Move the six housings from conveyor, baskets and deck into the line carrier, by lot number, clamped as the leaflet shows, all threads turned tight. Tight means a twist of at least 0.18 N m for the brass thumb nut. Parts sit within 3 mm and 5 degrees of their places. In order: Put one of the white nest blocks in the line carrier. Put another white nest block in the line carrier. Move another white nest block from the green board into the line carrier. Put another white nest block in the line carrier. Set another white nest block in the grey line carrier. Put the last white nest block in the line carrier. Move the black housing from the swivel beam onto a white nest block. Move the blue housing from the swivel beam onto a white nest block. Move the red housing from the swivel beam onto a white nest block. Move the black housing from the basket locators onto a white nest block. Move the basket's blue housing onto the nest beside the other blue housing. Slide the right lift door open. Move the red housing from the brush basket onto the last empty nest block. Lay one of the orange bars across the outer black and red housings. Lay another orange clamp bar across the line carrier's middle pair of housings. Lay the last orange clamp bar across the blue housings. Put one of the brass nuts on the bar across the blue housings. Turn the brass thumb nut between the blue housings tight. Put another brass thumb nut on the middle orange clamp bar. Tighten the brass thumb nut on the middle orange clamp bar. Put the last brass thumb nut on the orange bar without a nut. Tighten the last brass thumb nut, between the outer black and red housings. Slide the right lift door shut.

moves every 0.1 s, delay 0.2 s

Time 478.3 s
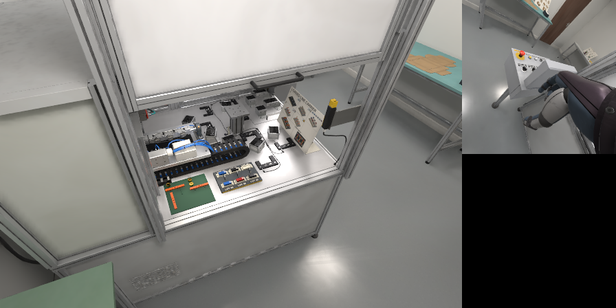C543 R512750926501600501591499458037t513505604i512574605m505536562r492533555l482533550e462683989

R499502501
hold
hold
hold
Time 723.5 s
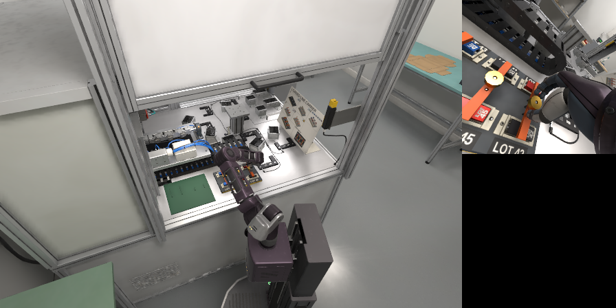C543 R530795533501600500478500598029t513519605i520561605m505560605r491534555l482533550e494717475

Rt500505500i500496500m500495500
Rt500500499i500496500m500495500
Ri500496500m500498500
Rt500504499i500499500
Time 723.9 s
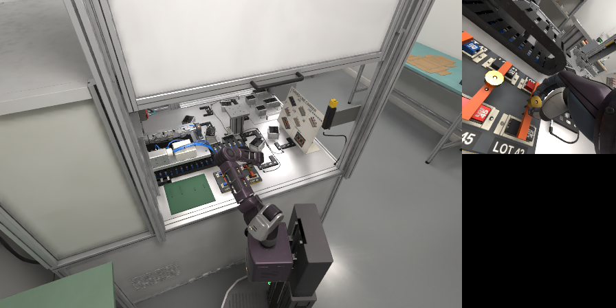C543 R530795533500600500479500598020t513523605i520556605m505555605r491534555l482533550e494717475

Rt501518495i499495498m500494497r500500499l500500499
Rt503528490i499490496m500489495r500500497l501500498
Rt504532486i498486495m500486493
R499499500500505500500t504530487l501500498e500497498
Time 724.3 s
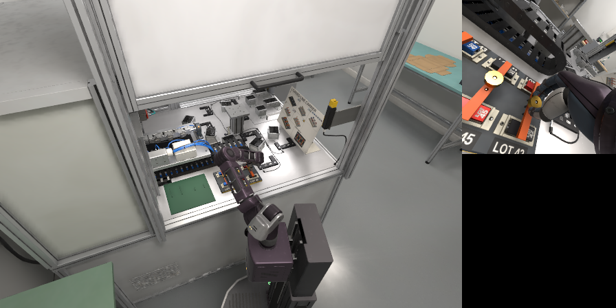C543 R531795533501600500479500598018t512524604i520556605m505554605r491534555l482533550e494717475

R499499500500513500500r500500498l501500498e496495495
R499499499501519500500r500500498
R499499499501520500500r500500498l500500498
R499499499500520500500
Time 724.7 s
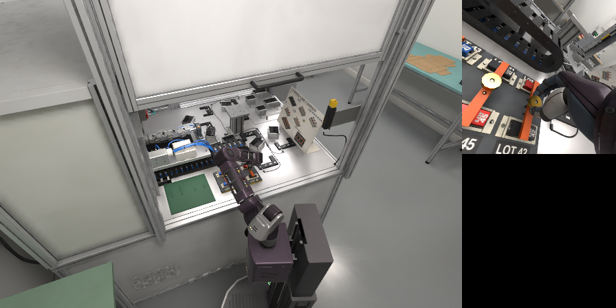C543 R531795533500600500490500599017t511525604i520554605m506554605r491534552l483533547e493716474

R500499499500520500500t509530487i498488496m498485493r500500498l500500498
R500499499500520500500
R500499499500520500500t513530487r500501498l500501498
R501499499500520500500
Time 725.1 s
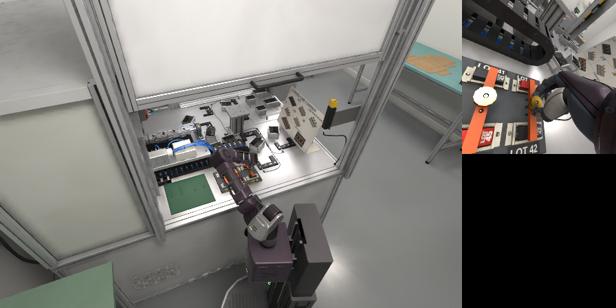C543 R530795533500600500518500598016t507525604i520553604m506555605r492534550l482533545e489715471

R501499499500520500500
R500499499500521500500
R500499500501520500500t512530486r500501499l500501499e499498498
R500499500501520500500
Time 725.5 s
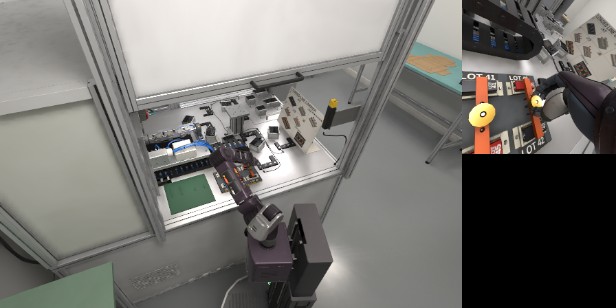C543 R530795533500600499547501588016t509526604i520554605m506555605r492535548l482534543e490710469

R500499499500520500500
R500499499500516500500t514531486r500501499
hold
R501499499500503500500
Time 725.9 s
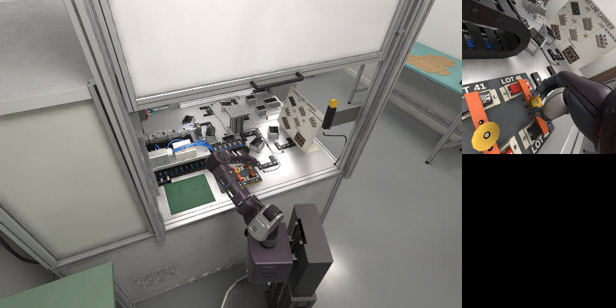C543 R530795533500600500566500575016t509525604i520554605m506555605r492535547l482535543e483716468

hold
hold
Rt513528488m499486494
Rt507513496i499495498m499493497
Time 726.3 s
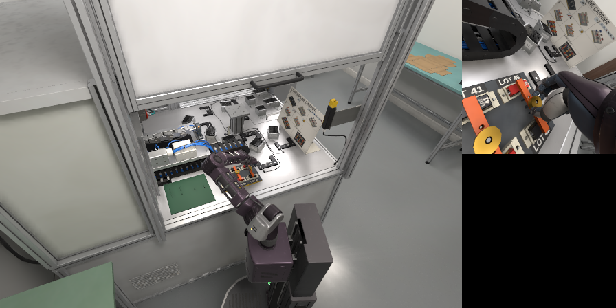C543 R530795533500600500569500573016t509525604i520554605m506555605r492536547l482535543e479721467

Rt500499500i500501500m500501500
Rt500497500i500503500m500503500
Rt501496500i500505500m500505500
Rt503491500i500509500m500508500r500500501l500500501
Rt504492500i500506500m500505500r500498505l500498504
Rt503496500r500499504l500499503
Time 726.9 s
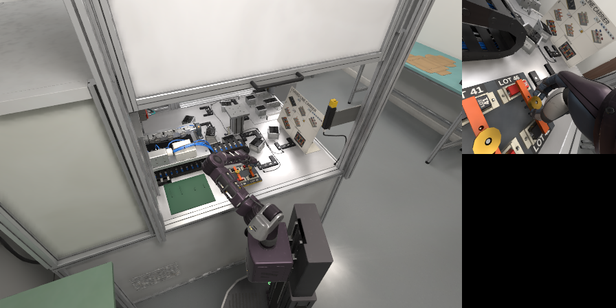C543 R530795533500600500569500572024t509521604i521558605m505558605r492536547l482535543e479721467

Rr500497504l501499505
R500499499500494500500r500498503
R500499499500487500500t501501500l501499503
R500499498500482500500r500500502l500499502
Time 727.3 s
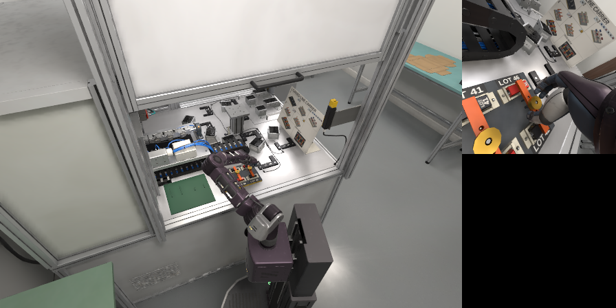C543 R530795533500600500569500573034t512515604i521562605m505562605r492534551l482533547e479721467

R501500498500480500500l500500501e537468507
R502501497499479500500l500500501
R501501498500470500500r500500501
R499499500501460500500
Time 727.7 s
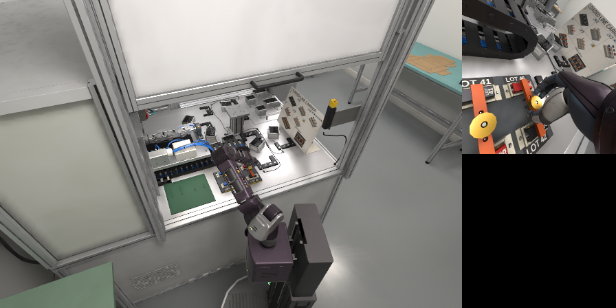C543 R531795533500600499546501589033t513516604i521562605m505562605r492533554l482533549e492709469

R499498501501454499500r500501501
R501499499501456500500
R501499498500470500500
R500500499
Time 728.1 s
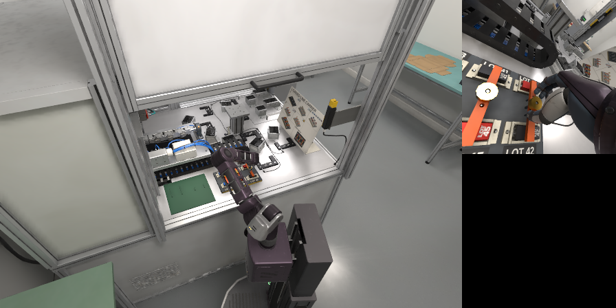C543 R530795533501600500489500599033t513516604i521562605m505562605r492534555l482533550e492716474

hold
hold
hold
hold
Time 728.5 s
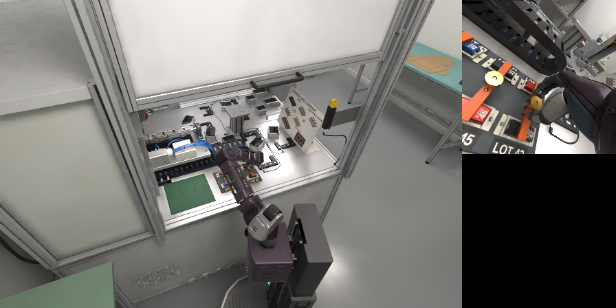C543 R530795533501600500479500598033t513516604i521562605m505562605r492534555l482533550e494716475

R500499499
Rt500505500i499496500m500495500
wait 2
Rt500504500i500497500m500495500
Ri500497500m500495500
